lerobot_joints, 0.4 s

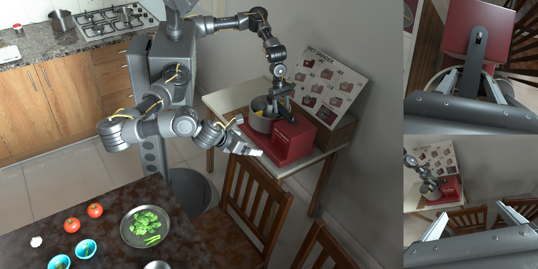R joints 76 118 -57 120 -48 34 -99, 355 -531 501, 68 44 -59, 58 -81 5, 110. L joints 98 11 -114 90 -48 0 -69, 583 19 235, 19 -30 -93, -85 -52 0, 62. Torso joints 802. Base. Camera 239 -1383 1314, -4 74 -67, 100 5 -1
{"right_j1.pos": 75.8, "right_j2.pos": 118.1, "right_j3.pos": -57.3, "right_j4.pos": 120.0, "right_j5.pos": -47.5, "right_j6.pos": 34.4, "right_j7.pos": -99.0, "right_grip.pos": 100, "left_j1.pos": 97.8, "left_j2.pos": 11.4, "left_j3.pos": -114.0, "left_j4.pos": 89.9, "left_j5.pos": -48.0, "left_j6.pos": 0.3, "left_j7.pos": -68.9, "left_grip.pos": 56, "t1.pos": 801.7, "forward.pos": 0.0, "left.pos": 0.0, "turn_left.pos": 0.0}

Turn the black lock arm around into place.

{"right_j1.pos": 75.8, "right_j2.pos": 118.1, "right_j3.pos": -57.3, "right_j4.pos": 119.9, "right_j5.pos": -47.5, "right_j6.pos": 34.4, "right_j7.pos": -99.0, "right_grip.pos": 100, "left_j1.pos": 99.9, "left_j2.pos": -1.8, "left_j3.pos": -118.7, "left_j4.pos": 72.9, "left_j5.pos": -60.6, "left_j6.pos": 16.5, "left_j7.pos": -71.4, "left_grip.pos": 54, "t1.pos": 801.7, "forward.pos": 0.0, "left.pos": 0.0, "turn_left.pos": 0.0}
